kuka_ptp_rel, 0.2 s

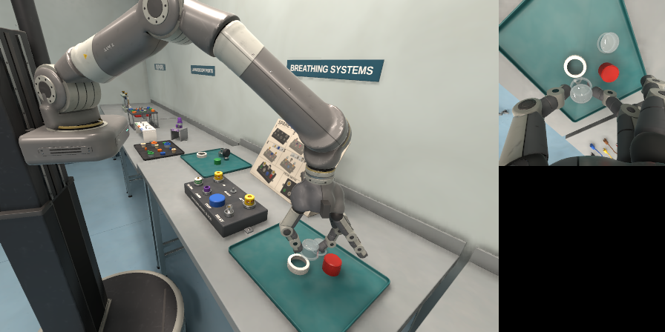R joints 34 59 -4 68 -11 59 -40, 631 -408 103, 4 -1 -100, 97 -26 5, 35, tips 0 -32 176, 30 108 169, 0 27 178, -30 109 170. Torso joints 849. Base. Camera 355 -786 487, 26 88 -39, 96 -27 4

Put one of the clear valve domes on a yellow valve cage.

PTP_REL {A1 -2.78, A2 -6.15, A3 0.07, A4 10.10, A5 1.25, A6 -4.78, A7 3.76}
GRIP(20.8)
SET_index({index_x 0.0, index_y -5.8, index_z 3.7})
